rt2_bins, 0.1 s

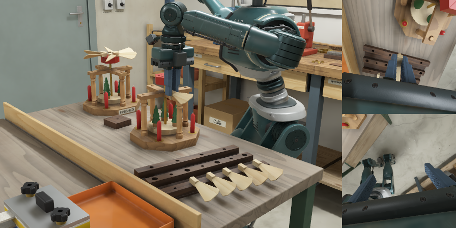R 304 -325 360, 0 0 -100, 0 -100 0, 110. L 418 404 199, 2 0 -100, -92 -39 -2, 11. Base. Camera 607 1489 500, -16 -93 -32, -99 17 1

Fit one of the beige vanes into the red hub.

0 128 128 128 128 128 128 0 125 110 137 128 128 128 254 128 128 128
